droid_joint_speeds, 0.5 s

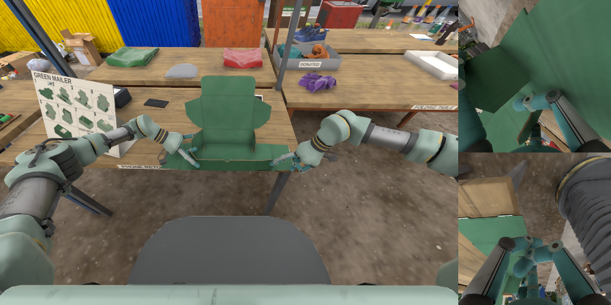R joints 78 56 -94 105 -111 77 61, 469 -245 837, 3 29 -96, -82 55 14, 56, tips 0 7 134, -18 -10 95, -73 36 148. L joints 68 38 -89 64 -68 68 74, 570 147 805, -2 -74 -67, 2 67 -74, 142, tips 0 -27 116, 93 -53 131, -93 -49 134. Torso joints 349. Base. Head 0 50. Camera 102 0 1379, 64 0 -77, 0 -100 0

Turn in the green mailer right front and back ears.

[0.06, -0.47, 0.00, -0.44, 0.09, 0.11, -0.27, 0.60, 0.000, 0.000, 0.000, 0.000, 0.000, 0.000, 0.000, 0.000, 0.000, 0.00, 0.00, 0.00, 0.01, 0.00, 0.00, 0.00, 0.10, 0.000, 0.000, 0.000, 0.000, 0.000, 0.000, 0.000, 0.000, 0.000, 0.000, 0.000, 0.000, 0.000, 0.00, 0.00]
